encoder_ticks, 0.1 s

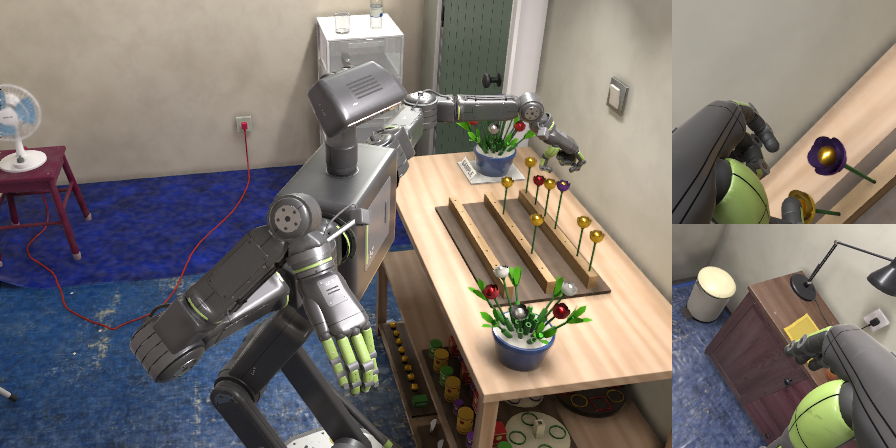R joints 92 112 -32 128 -82 113 -132, 199 -459 434, -1 -1 -100, 82 -57 0, 96, tips 15 -12 123, 21 106 124, 4 106 125, -13 107 122, -28 104 102. L joints 116 94 -114 76 84 -54 2, 418 670 210, 0 5 -100, -95 -31 -1, 29, tips 16 -17 107, 16 -77 108, 7 -44 74, -10 -40 66, -21 -39 59. Torso joints 448. Base. Camera 472 -1177 1149, -31 79 -53, 93 36 -2
3090,3327,1679,3510,1116,3331,541,96,15,-12,123,21,106,124,4,106,125,-13,107,122,-28,104,102,3372,3115,746,2917,3009,1436,2065,29,16,-17,107,16,-77,108,7,-44,74,-10,-40,66,-21,-39,59,448,0,0,2048

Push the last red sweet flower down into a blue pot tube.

3090,3327,1679,3510,1116,3331,541,96,15,-12,123,21,106,124,4,106,125,-13,107,122,-28,104,102,3349,3134,747,2852,3019,1457,2078,29,15,-17,107,16,-77,108,7,-44,74,-10,-40,66,-21,-39,59,448,0,0,2048
